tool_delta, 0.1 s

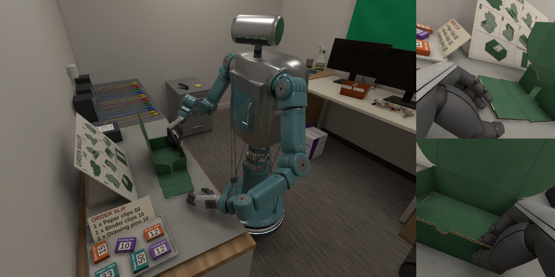R -171 630 960, 13 92 -37, -97 4 -25, 0, tips 15 37 124, 21 49 125, 4 52 124. L -51 657 635, -33 40 86, 93 0 36, 33, tips 15 -23 124, 21 -71 126, 4 -71 125. Base. Camera 1493, -1 54 84, 100 1 0

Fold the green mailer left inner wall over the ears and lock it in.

R501501499t504528487i498483491m501493497 L500500500500500500501t500500500i500500500m500501500 B500500500
